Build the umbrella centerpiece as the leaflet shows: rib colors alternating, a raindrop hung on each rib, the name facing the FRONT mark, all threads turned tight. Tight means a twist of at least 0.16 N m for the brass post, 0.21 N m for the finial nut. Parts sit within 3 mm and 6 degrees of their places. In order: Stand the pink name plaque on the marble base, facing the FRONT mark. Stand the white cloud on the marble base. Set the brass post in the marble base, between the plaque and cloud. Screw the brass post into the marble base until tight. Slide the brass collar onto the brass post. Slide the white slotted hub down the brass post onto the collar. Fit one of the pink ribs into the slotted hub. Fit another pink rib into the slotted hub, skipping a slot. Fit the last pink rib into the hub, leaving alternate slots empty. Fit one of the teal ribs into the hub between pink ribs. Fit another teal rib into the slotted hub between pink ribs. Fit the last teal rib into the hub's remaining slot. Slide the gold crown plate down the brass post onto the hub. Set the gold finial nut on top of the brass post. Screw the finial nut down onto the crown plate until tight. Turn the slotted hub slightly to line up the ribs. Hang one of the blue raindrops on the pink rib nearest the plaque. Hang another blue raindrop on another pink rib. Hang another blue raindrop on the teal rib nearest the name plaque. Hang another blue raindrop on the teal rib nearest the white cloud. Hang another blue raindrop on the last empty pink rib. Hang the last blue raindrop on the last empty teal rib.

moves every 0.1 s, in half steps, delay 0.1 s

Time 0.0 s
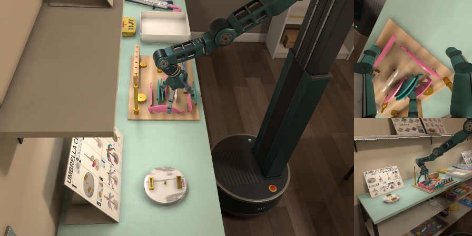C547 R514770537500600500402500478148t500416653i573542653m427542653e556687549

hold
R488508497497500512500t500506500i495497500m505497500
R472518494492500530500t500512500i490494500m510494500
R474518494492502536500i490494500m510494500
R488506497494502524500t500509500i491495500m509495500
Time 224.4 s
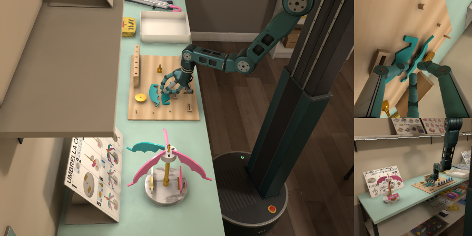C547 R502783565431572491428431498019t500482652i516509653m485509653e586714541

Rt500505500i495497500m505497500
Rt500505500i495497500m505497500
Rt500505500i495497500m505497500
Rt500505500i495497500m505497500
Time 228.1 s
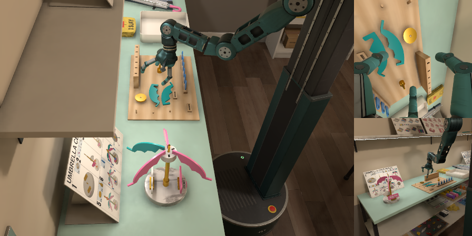C547 R488756568459590515437460566108t500434653i552530653m447531653e565702546

R469438492474582465500t500508500i490494500m510494500
R481438491476582465500t500508500i490494499m510494500
R490438488475582467500t500508500i490494494m510494497
R502442486477578470500t500508500i491495491m510494492
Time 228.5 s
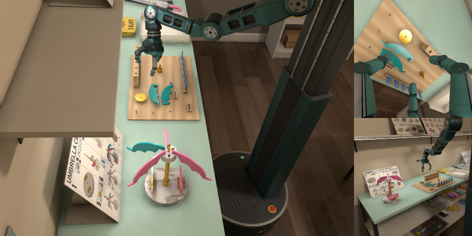C547 R483744567491599513479485597084t500443653i540523652m458524653e548683552

R511448486479570472500t500508500i495497494m506497495
R515462486485552479500t500511497i497499496m504497494
R514476490490534486500t500512492m502499496
R509490494495516493500t500505497i498499498m502499498
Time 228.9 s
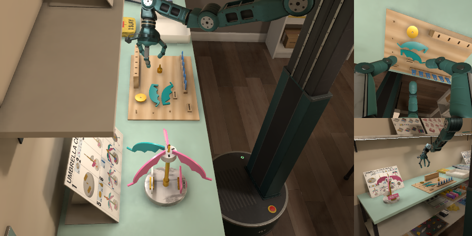C547 R485734563511599500521498598064t500455651i533519644m467519646e544675555

Rt500505501i492495496m508495495
Rt500502497i500500499m500500499
Rt500505497i497499500m503498499
Rt500510494i493496498m507496498
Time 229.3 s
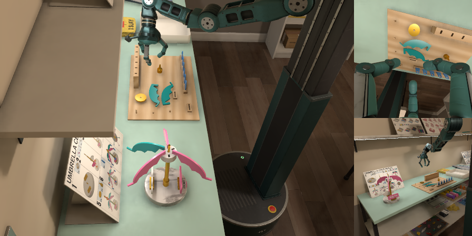C547 R486734563513599498525499597053t500462648i529517642m471517642e544676556

R502500500t500499498i503502501m497502501
R502502500t500498498
R500510500e500508500
R500522500e498520500
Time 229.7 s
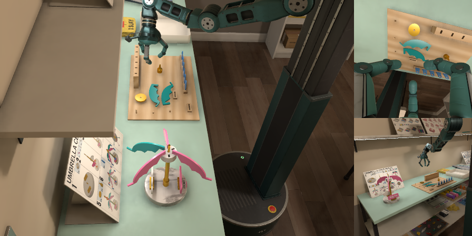C547 R486734563513599498525499597054t500463644i530517643m469518643e544676556

R500534500e498534500
R500544500e500540500
R500552500e498540500
R500548500e498538500
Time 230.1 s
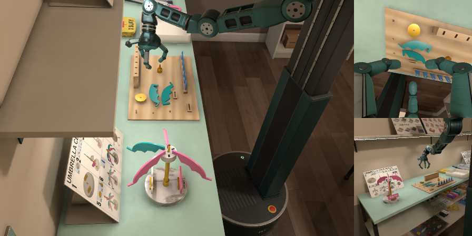C547 R486742563513599498525499597057t500463643i532518643m468519643e544682556

R500542500e498538500
R500538500e500540500
R500536500e500540500
R500536500e500540500
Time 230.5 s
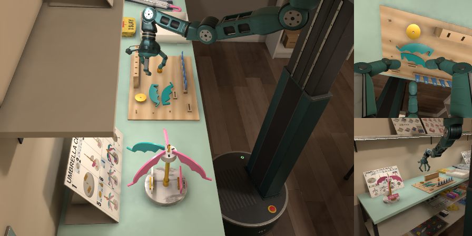C547 R486751563513599498525499597057t500463643i532519643m468519643e544690556

R500540500e498540500
R500542500e498540500
R500540500e500540500
R500536500e500540500
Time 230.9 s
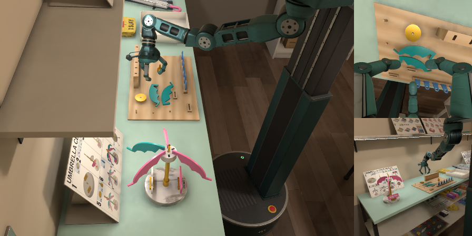C547 R486759563513599498525499597057t500463643i532519643m468519643e544698556

R500540498e500540500
R500540498e500540500
R500540500e498540500
R500540500e500542500
